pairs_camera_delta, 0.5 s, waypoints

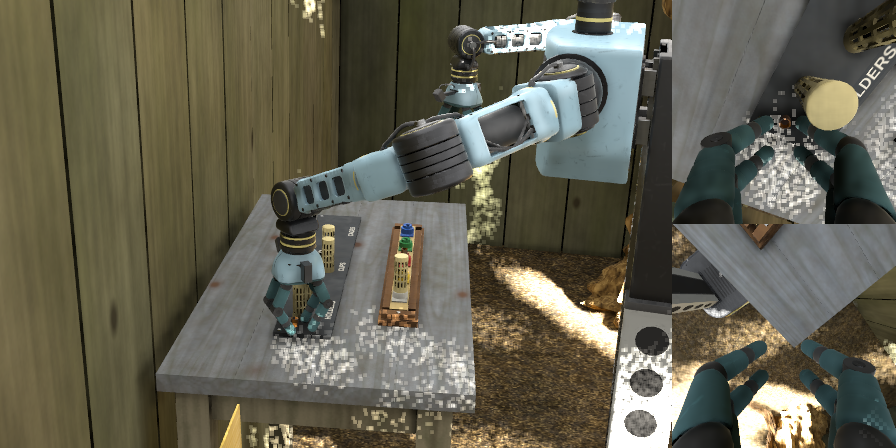R 284 -195 2134, -1 94 35, -66 -27 70, 34, tips 18 -25 131, 19 25 131, -19 25 131, -19 -26 131. L -65 166 1586, -1 94 35, 92 -12 36, 22, tips 19 19 131, 19 -19 131, -19 -19 131, -19 19 131. Base. Camera 734, 1 -94 -35

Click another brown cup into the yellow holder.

R: position x=+0 y=+1 z=+0 rotation rx=-0.1 ry=+0.0 rz=+0.0 grip=+1 thumb thumb_x=+0 thumb_y=+0 thumb_z=+0 index index_x=+0 index_y=+0 index_z=+0 middle middle_x=+0 middle_y=+0 middle_z=+0 ring ring_x=+0 ring_y=+0 ring_z=+0 | L: position x=+0 y=+0 z=+0 rotation rx=+0.0 ry=+0.1 rz=-0.3 grip=-17 thumb thumb_x=+0 thumb_y=-10 thumb_z=+0 index index_x=+0 index_y=+9 index_z=+0 middle middle_x=+0 middle_y=+7 middle_z=+0 ring ring_x=+0 ring_y=-7 ring_z=+0 | base forward=+0 left=+0 turn_left=+0.0
